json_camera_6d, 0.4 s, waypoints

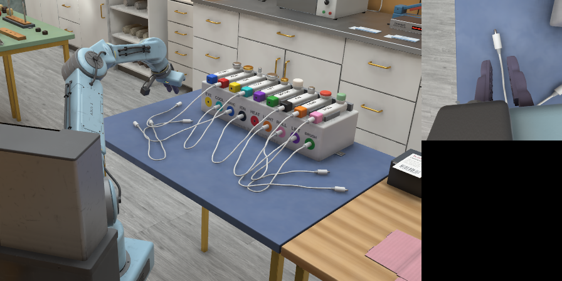R -144 -185 1802, 26 56 78, 85 25 -46, 19. Camera 706, 2 -90 -44
{"arm": {"position": [-0.144, -0.185, 1.802], "rotation": [0.456, -0.787, 0.414, 0.851, 0.250, -0.462], "gripper": 0.019}}

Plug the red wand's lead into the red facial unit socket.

{"arm": {"position": [-0.132, -0.177, 1.828], "rotation": [0.450, -0.789, 0.418, 0.855, 0.247, -0.455], "gripper": 0.019}}
